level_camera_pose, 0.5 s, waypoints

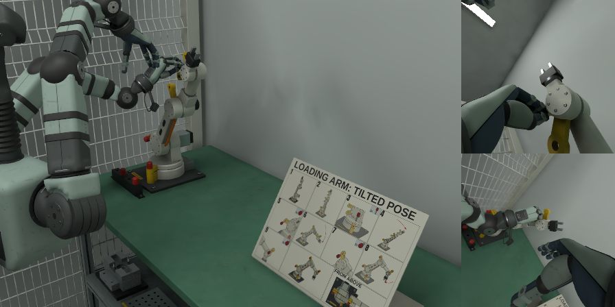R -258 295 1387, 0 100 0, 62 0 78, 81, tips 13 -10 103, 18 89 104, 3 90 105, -11 90 102. L -165 338 1612, 80 1 60, -18 96 22, 0, tips 13 -34 104, 20 -41 105, 5 -41 105, -9 -34 51. Base. Camera 1657, 0 37 93, 100 1 0
R435574597500600500562500578081t500500500i500500500m500500500r500500500 L459584653580501560482596522000t500500500i500500500m500500500r500500500 B500500500

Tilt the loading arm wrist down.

L465591645580501560466583544001t500496499i500503500m500501499
